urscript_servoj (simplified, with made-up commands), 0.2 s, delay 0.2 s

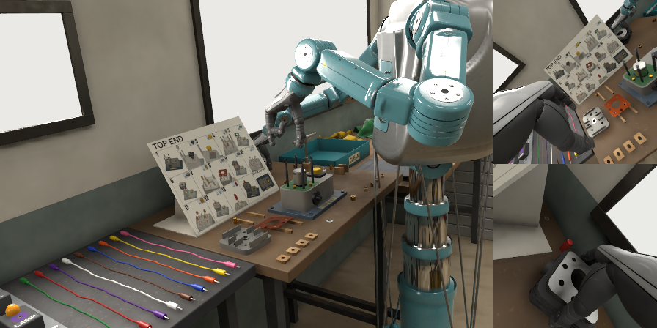R joints 35 40 -47 75 31 -44 33, 554 -322 44, 4 0 -100, 100 0 4, 96, tips 16 -8 123, 21 107 123, 4 105 126. L joints 19 59 -11 132 63 -79 14, 392 269 273, 0 0 -100, -87 50 0, 40, tips 15 -9 125, 15 -84 125, 6 -43 74. Torso joints 449. Base. Camera 324 1263 498, 16 -95 -26, -99 -14 -10
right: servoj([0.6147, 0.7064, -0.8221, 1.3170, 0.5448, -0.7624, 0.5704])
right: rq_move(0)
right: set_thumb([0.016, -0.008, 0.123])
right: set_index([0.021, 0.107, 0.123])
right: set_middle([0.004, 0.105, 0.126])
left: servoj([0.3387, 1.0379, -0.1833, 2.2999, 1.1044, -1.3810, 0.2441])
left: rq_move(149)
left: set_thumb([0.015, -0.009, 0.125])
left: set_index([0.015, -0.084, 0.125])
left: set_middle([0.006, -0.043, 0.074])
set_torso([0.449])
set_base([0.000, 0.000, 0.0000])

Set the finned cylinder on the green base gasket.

right: servoj([0.6218, 0.7348, -0.8096, 1.3858, 0.5516, -0.8151, 0.5843])
right: rq_move(27)
right: set_thumb([0.016, 0.040, 0.120])
right: set_index([0.020, 0.066, 0.126])
right: set_middle([0.004, 0.077, 0.124])
left: servoj([0.3291, 1.0417, -0.1769, 2.3029, 1.1056, -1.3759, 0.2436])
left: set_thumb([0.015, -0.009, 0.124])
left: set_middle([0.006, -0.043, 0.073])
set_base([0.000, 0.000, 0.0001])
